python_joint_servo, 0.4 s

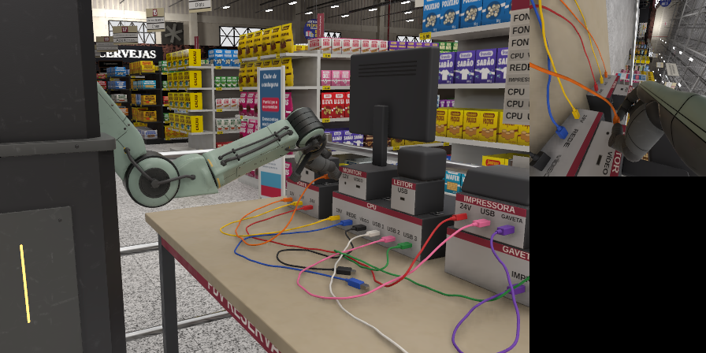R joints 95 29 82 50 -68 -115, 173 -729 157, 7 -81 -58, 100 4 7, 0, tips 23 42 128, 26 68 131, 8 55 75, -14 52 67. Torso joints 654. Base. Camera -869 -14 382, 88 -44 -18, -45 -89 -1
arm.servo_j([1.653, 0.502, 1.436, 0.867, -1.180, -2.007])
arm.gripper.move(0.000)
arm.move_thumb(0.023, 0.042, 0.128)
arm.move_index(0.026, 0.068, 0.131)
arm.move_middle(0.008, 0.055, 0.075)
arm.move_ring(-0.014, 0.052, 0.067)
torso.move(0.654)
base.move(0.000, 0.000, 0.000)

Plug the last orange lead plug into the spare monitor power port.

arm.servo_j([1.654, 0.544, 1.334, 0.880, -1.185, -2.030])
arm.move_thumb(0.024, 0.051, 0.124)
arm.move_index(0.026, 0.058, 0.125)
